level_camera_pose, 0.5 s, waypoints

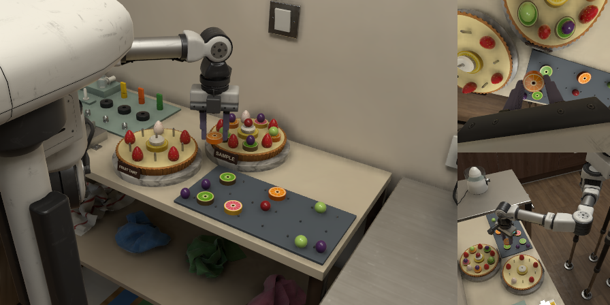R -18 604 1099, 1 100 0, 100 -1 -5, 40. Base. Camera 729, 1 51 86, 100 -3 0
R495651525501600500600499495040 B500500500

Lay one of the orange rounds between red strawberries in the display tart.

R475653537500600500600500495028
